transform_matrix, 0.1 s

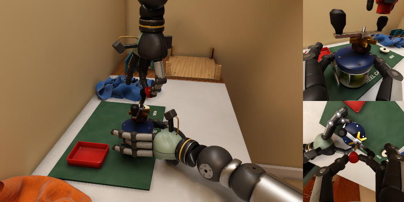R 562 -238 182, 0 0 -100, 63 -77 0, 19, tips 0 -19 144, 23 78 145, 0 18 146, -23 78 145. L 586 -213 69, 81 -58 -8, -58 -81 0, 80, tips 0 52 145, 23 -77 145, 0 -46 147, -23 -77 145. Base. Camera 486 369 447, 10 -89 -44, -99 -13 3
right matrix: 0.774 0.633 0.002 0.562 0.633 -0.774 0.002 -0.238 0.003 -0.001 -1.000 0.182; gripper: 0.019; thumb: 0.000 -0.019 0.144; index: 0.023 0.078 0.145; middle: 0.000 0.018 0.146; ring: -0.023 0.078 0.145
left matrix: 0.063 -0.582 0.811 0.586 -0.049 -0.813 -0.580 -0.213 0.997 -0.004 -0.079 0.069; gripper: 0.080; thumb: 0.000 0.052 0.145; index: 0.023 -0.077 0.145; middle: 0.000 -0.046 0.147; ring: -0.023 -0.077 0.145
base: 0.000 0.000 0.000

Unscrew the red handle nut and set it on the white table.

right matrix: 0.831 0.556 0.001 0.514 0.556 -0.831 0.003 -0.247 0.003 -0.002 -1.000 0.179; gripper: 0.004; thumb: 0.000 0.002 0.134; index: 0.023 0.077 0.145; middle: 0.000 -0.012 0.130
left matrix: 0.063 -0.581 0.811 0.585 -0.049 -0.814 -0.579 -0.214 0.997 -0.003 -0.080 0.069; gripper: 0.065; thumb: 0.000 0.013 0.137; middle: 0.000 0.013 0.126
